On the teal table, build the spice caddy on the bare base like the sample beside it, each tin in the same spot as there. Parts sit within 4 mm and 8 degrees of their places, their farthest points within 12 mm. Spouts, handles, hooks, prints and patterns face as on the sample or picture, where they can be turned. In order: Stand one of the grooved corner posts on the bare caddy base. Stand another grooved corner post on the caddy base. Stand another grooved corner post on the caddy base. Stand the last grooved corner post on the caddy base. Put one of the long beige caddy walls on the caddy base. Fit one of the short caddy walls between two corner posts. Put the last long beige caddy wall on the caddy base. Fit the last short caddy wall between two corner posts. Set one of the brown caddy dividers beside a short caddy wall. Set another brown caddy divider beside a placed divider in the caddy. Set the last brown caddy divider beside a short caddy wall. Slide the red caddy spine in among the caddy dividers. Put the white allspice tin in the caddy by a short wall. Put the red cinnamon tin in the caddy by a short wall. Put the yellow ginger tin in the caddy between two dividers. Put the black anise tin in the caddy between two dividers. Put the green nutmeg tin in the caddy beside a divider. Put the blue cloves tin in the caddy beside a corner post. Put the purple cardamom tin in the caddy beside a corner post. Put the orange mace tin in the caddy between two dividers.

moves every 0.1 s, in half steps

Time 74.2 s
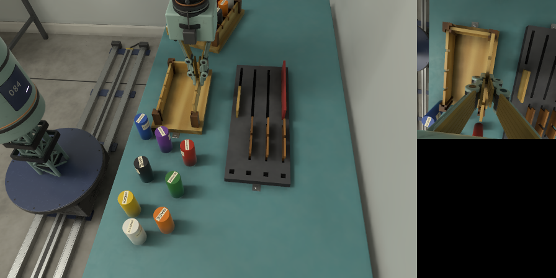C555 R491671427500600500599500487006e417496437

R500500500
hold
R500506500
R500518500
R500530500
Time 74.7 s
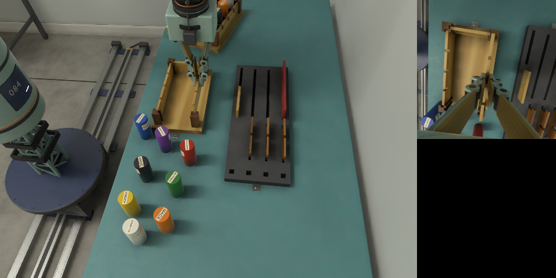C555 R491673427500600500599500487006e418496437

R500540500
R500538500
R500532500
R500524500
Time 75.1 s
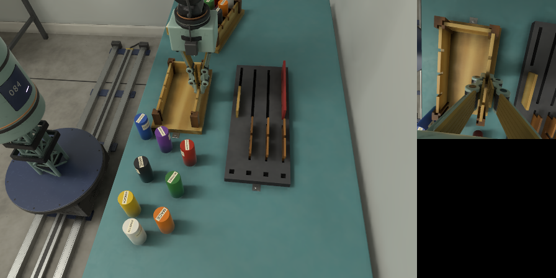C555 R491681427499600500599501487006e422501436

R500516500
R500512500
R500514500
R500516500
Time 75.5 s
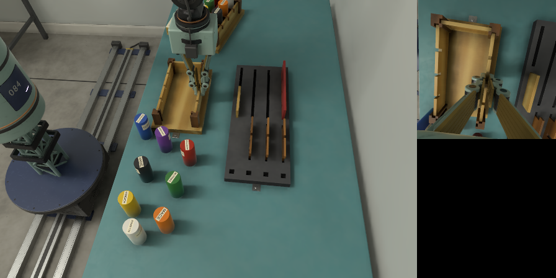C555 R491683427500600500599500487006e423502436

R498518500
R498516500
R500510500
R500506500500500500516
